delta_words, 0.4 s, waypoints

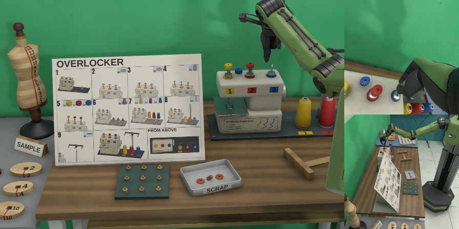R 300 597 1455, 0 100 0, 37 0 93, 1, tips 15 35 124, 16 57 125, 7 44 64, -10 42 56. Base. Camera 856, -1 48 87, 100 3 0

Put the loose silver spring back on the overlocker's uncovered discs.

R right 14 up 6 near 15 cw 5 close 1t501507498i501493498m500501499r500500499 B500500500
